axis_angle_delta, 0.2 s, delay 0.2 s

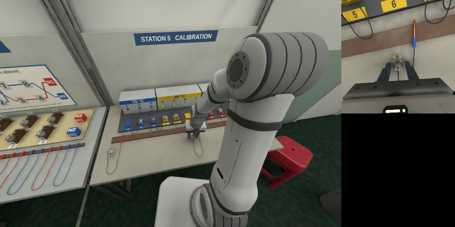R 403 54 24, 0 0 -100, 15 -99 0, 40. Base. Head 5 46. Camera 4 157 637, 69 6 -72, 9 -100 0

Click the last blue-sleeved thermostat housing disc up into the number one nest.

position: -0.1 0.0 0.0; rotation: 0.09 -1.00 0.00 0.5; gripper: 1.3
base: 0.0 0.0 0.0
